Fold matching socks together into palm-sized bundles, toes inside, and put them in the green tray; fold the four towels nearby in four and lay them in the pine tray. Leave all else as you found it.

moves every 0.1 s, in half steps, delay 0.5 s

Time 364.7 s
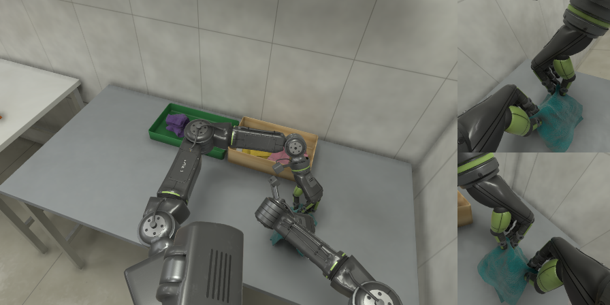C548 R561719364501598519600498502005t517529624i522548625m505548626r488547622l472549609e580666293 L567717382488598486429501571003t516466625i522448626m503447625r488451621l472451609e484672416

R499482498 L498480501
R499492496500498500500 L500492500500498500500
hold
L500498500
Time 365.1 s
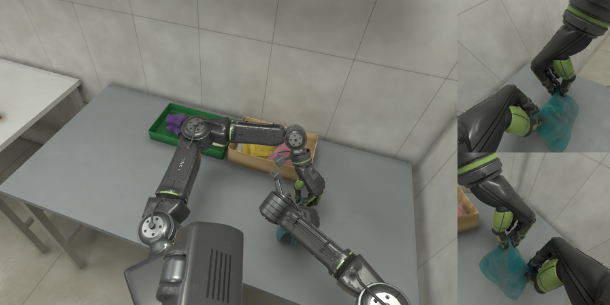C548 R561710365499598519600499509004t517529624i522548625m505548626r488547622l472549609e580659289 L567708383488598486426500567003t515466625i522449626m503447625r488451621l472451609e483668416

hold
hold
hold
hold
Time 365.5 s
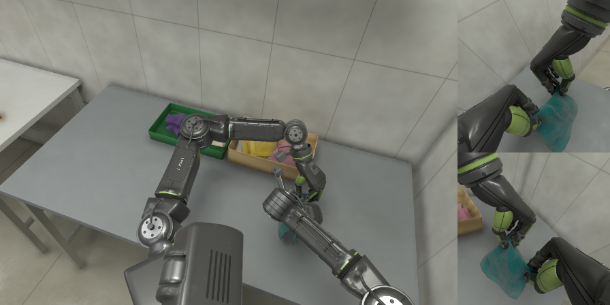C548 R561706365498598519599500512004t517529624i522548625m505548626r488547622l472549609e580656288 L567704383488598485424500565003t515465625i522448626m503447625r488451621l472451609e483667416

hold
hold
hold
hold
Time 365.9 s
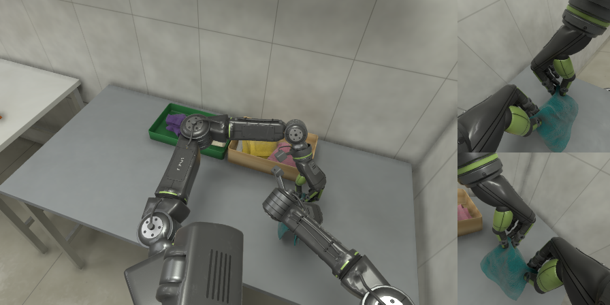C548 R562706365498598519599500512004t517529624i522548625m505548626r488547622l472549609e580656288 L567704383488598485424500565003t515465625i522448626m503447625r488451621l472451609e483667416

hold
hold
hold
hold
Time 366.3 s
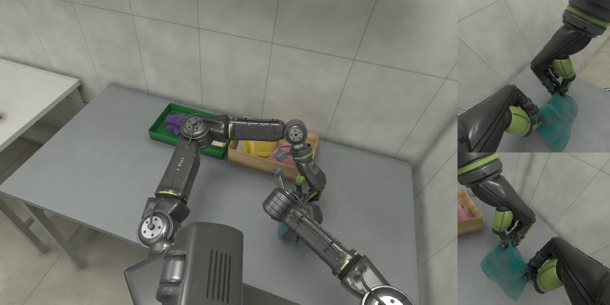C548 R562706365498598519599500512004t517529624i522548625m505548626r488547622l472549609e580656288 L567704383488598485424500565003t515465625i522448626m503447625r488451621l472451609e483667416

hold
R501498496 L501498498
R511496487498492501500 L506496490500494500500e501488498
R520494476498484501500 L512492482501486502500e503482495
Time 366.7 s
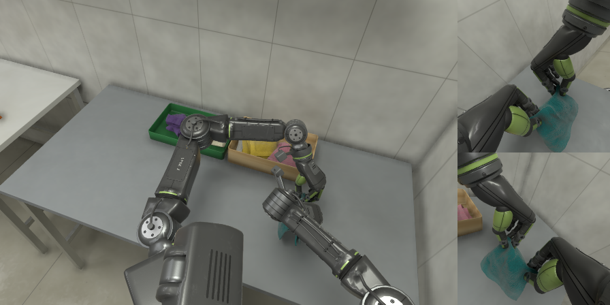C548 R562706365498598519599500512004t517529624i522548625m505548626r488547622l472549609e580656288 L567704383488598485424500565003t515466625i522448626m503447625r488451621l472451609e483667416

R528492467499478502500 L516490475501480504500
R533492462497474503500 L518492468501476504500
R538490458496472501500 L521490465501474502500
R540490457494468502500 L523488462499472502500
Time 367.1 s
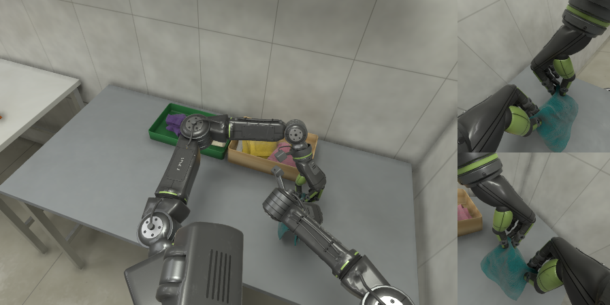C548 R562706365498598519599500512004t517529624i522548625m505548626r488547622l472549609e580656288 L567704383488598485424500565003t515466625i522449626m503447625r488451621l472451609e483667416

R542490457494468502500 L523488462499470504500
R542490457496468501500 L523488462499470504500
R542490457496468501500e521512427 L522488460499470502500
R542490457496468499500e516510431 L522488460499470502500
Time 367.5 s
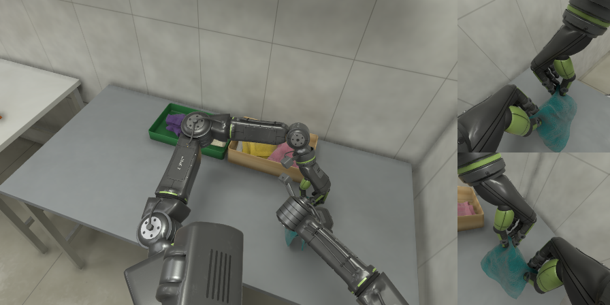C548 R567705359494598517596501527004t518529624i522548625m505547626r488547622l472549609e586657278 L570703378487598483416499555003t515465625i522449626m503447625r488451621l472451609e484663414

R542488459496466499500 L522490460499472502500
R542490459496468499500 L522490460499472502500e521460473
R541490461496470499500 L521490463499472504500
R538490464496472499500 L519488465499474502500
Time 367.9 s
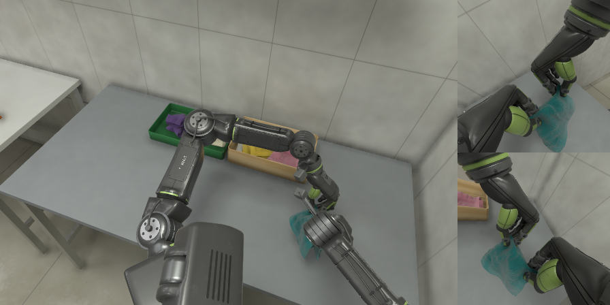C548 R576703351490599512588503548004t519529624i522548625m505547626r488547622l472549609e592660263 L575701369488597479407496536002t514465625i522449626m503447625r488450621l472451609e487658412

R532492468496474499500 L516490468499476502500
R530494473496478499500 L513492473499478502500
R526494476498480499500i497480490 L512494476501482502500
R521494479498484499500 L509496481501486502500
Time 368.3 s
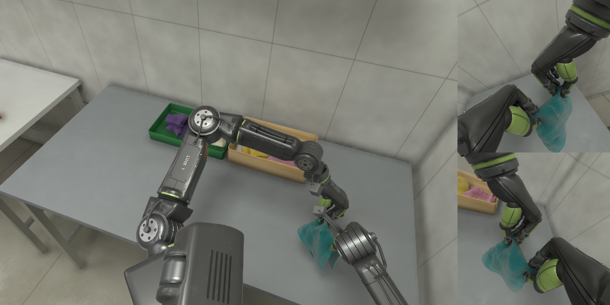C548 R585701342488599506574505568004t520529624i521549625m505547626r488547622l472549609e595662249 L580699360491597475401495516002t514465625i522449626m503447625r488450621l472451609e491651407

R513496486 L504496491500492500500
R505498495498496501500
hold
L497500503
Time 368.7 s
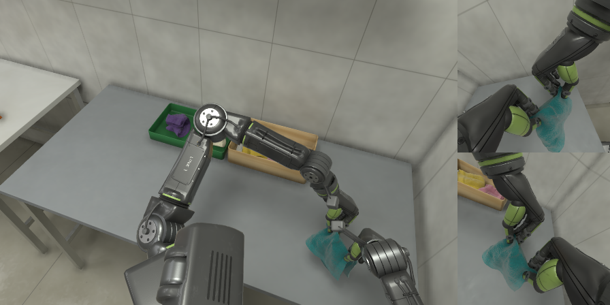C548 R592699336488599501560506580003t521529624i521549625m505546626r488547622l472549609e596666241 L584697352494596473400493499002t514465625i522449626m503447625r488450621l472451609e495644402

hold
hold
hold
hold
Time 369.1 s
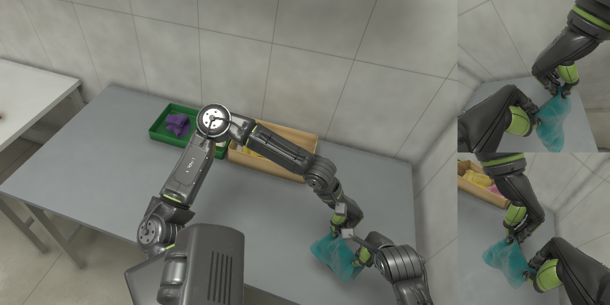C548 R595698333488599499553507584003t521529624i521549625m505546625r488547622l472549609e596667238 L586696349495596472401493493002t514465625i522449626m503447625r488450621l472451609e497641399

B501500503
B504500512
B508499525
B512498537
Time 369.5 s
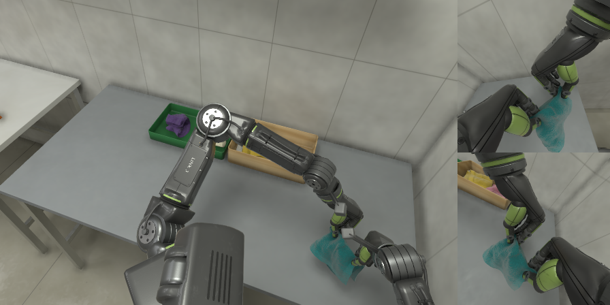C548 R595698333488599499553507585003t521529624i521549625m505546625r488547622l472549609e596667238 L586696349495596472401493492002t514465625i522449626m503447625r488450621l472451609e497641399

B515498547
B518498556
B521497564
R499500498 Lt506464483 B522497570
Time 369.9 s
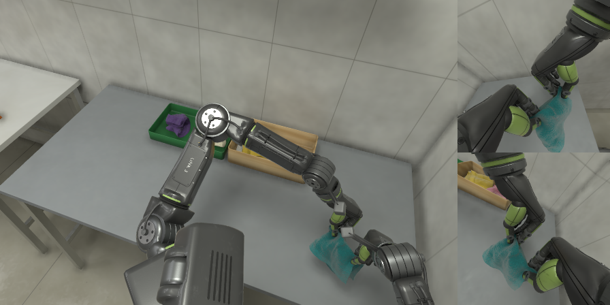C548 R595698335488599499552507585003t521529624i521549625m505546625r488547622l472549609e597667240 L585696351496596472401493491002t514465625i522449626m503447625r488450621l472451609e496641399

B524497574
B524498576
L494498502 B524498576
B523497574
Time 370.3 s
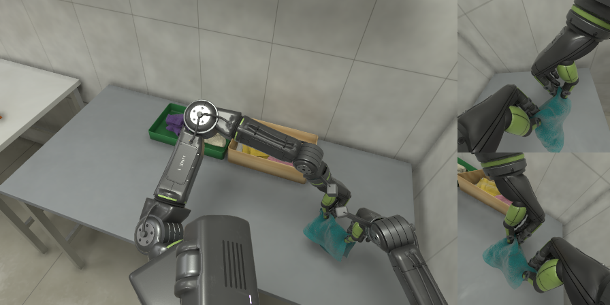C548 R593698353488599497540507592003t521530624i521549625m505546625r488547622l472549609e609667259 L582697367499596472403493477002t514465625i522449626m503447625r488450621l472451609e487642403

B523497570
B521498564
B518498557
B515498548
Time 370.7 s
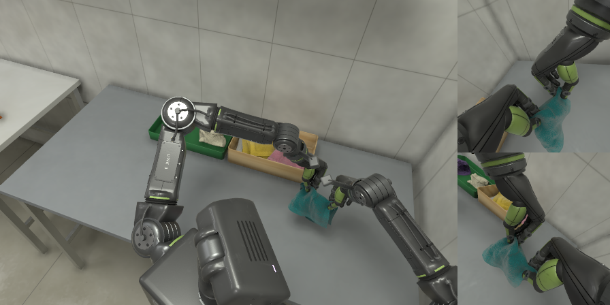C548 R586698380489599495518507598003t522530624i521549625m505546625r488547622l472549609e621667292 L571697392506596472410493456002t513465625i522449626m503447625r488450621l472451609e470642405

B511498537
B508499526
B504499514
hold
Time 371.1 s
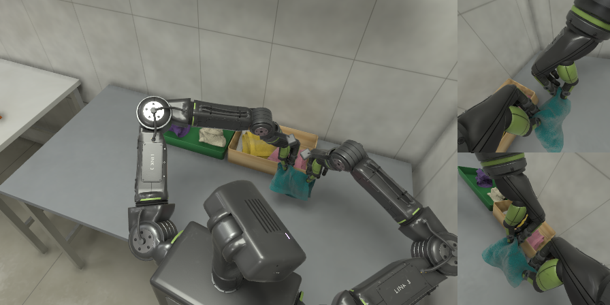C548 R573698404490599492497507600002t523530624i521549625m505546625r488547622l472549609e626667326 L556696413512596474422493438002t513464625i522449626m503447625r488450621l472451609e454641404

hold
hold
hold
hold
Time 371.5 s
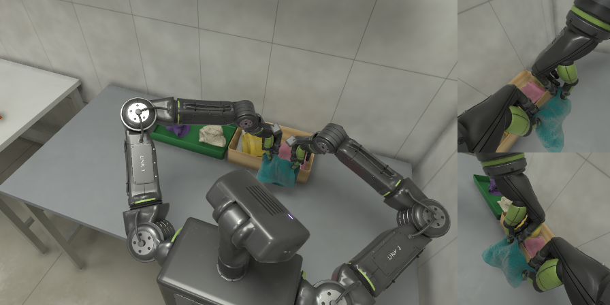C548 R563698416491599491485507599002t523530624i521549625m505545625r488547622l472549609e626667345 L545697423515596475430493429002t513464625i522449626m503447625r488450621l472451609e446641402

R499498498500500500500 L499498498500500500500
R499498498
hold
hold
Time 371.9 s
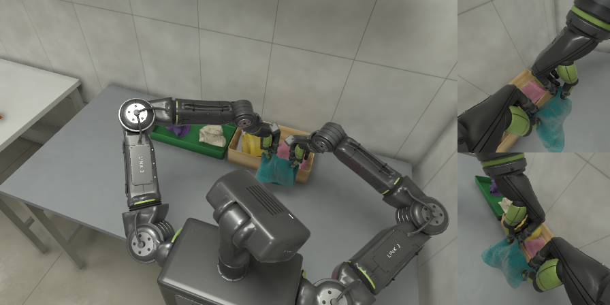C548 R562698416491599491484507598002t523530624i521549625m505545625r488547622l472549609e626667346 L545696423515596476430493429002t513464625i522449626m503447625r488450621l472451609e445641402

hold
hold
hold
hold
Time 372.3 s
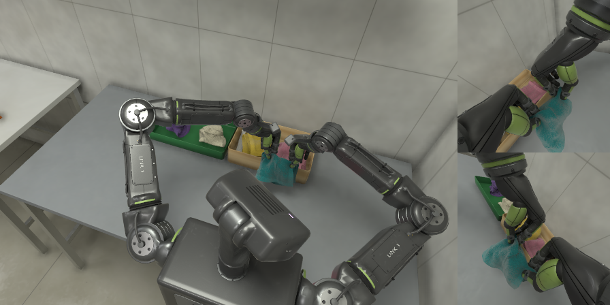C548 R562698416491599491484507599002t523530624i521549625m505545625r488547622l472549609e626667346 L545696423515596476430493429002t513464625i522449626m503447625r488450621l472451609e445641402

L498498499
hold
hold
hold
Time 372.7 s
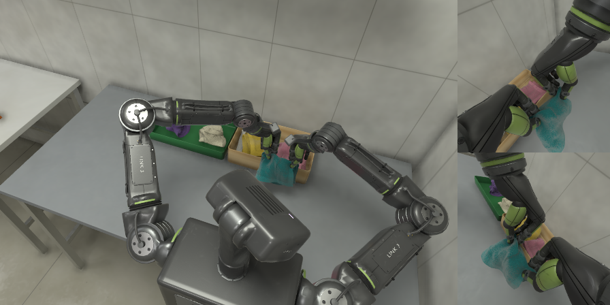C548 R562698417491599491484507599002t523530624i521549625m505545625r488547622l472549609e626667346 L545696423515596476430493429002t513464625i522449626m503447625r488450621l472451609e445641402

hold
hold
hold
hold
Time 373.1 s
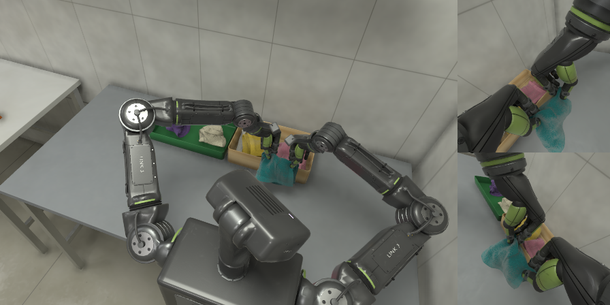C548 R562698417491599491484507599002t523530624i521549625m505545625r488547622l472549609e626667346 L545696423515596476430493429002t513464625i522449626m503447625r488450621l472451609e445641402

R506512498 L502512499
R511526501498498501500 L507526502498498501500
R516534506496498499500 L510534506496498501500
R520534511494498500500 L512534511495498504500
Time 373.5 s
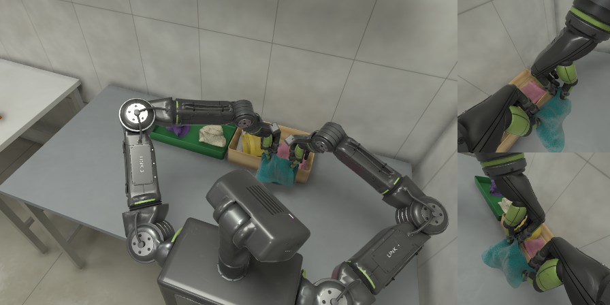C548 R562698417491599491484507599002t523530624i521549625m505545625r488547622l472549609e626667346 L545696423515596476430493429002t513464625i522449626m503447625r488450621l472451609e445641402

R521532515 L513534515495496504500
R521530521496500501500 L514532521496498501500
R522526525496500501500 L514526527496498501500
R519520530496500501500 L513520532e527520513
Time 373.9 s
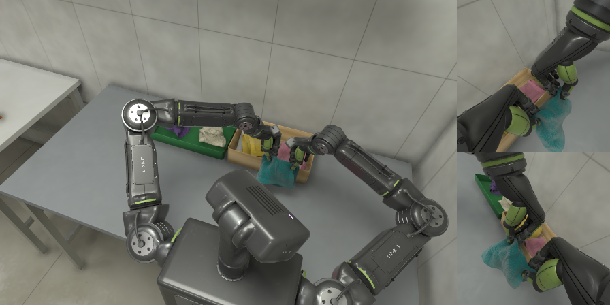C548 R563702417491599490483508598002t523530624i521549625m505545625r488547622l472549609e626669345 L546700423515596475430492429002t513464625i522449626m503447625r488450621l472451609e447642403

R518516534 L512518536496500501500e526520511
R517514537498500499500 L511514538e527524513
R517512537496500499500 L509512539499500502500
R515508537 L509510539
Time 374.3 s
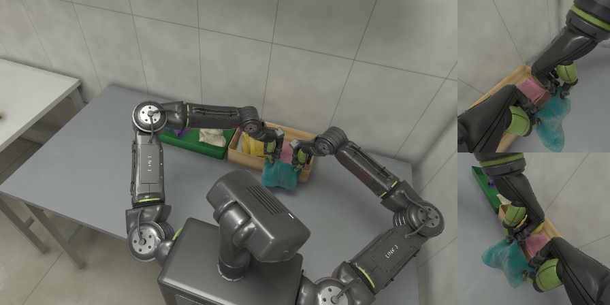C548 R568709421490599487483512598002t523530624i521549625m505545625r488547622l472549609e627673346 L550707427514595471431488428002t513464625i522449626m503447625r488450621l472451609e451647406

R515508539 L510508541498500501500
R515508539500500500500 L508508541
R515510537 L507512540
R514514535 L508514537
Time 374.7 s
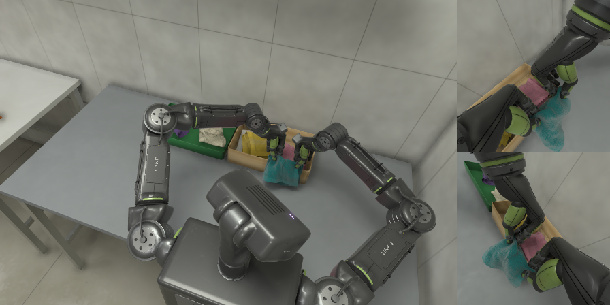C548 R571713429490598484483514597002t523530624i521549625m505545625r488547622l472549609e624675350 L553711435513594469432486428002t513464625i522449626m503447625r488450621l472451609e457651408

R514518535e480504518 L508518535
R514520534 L505522534502500501500
R513522532503500497500 L505524532504500499500
R511526530 L505524532
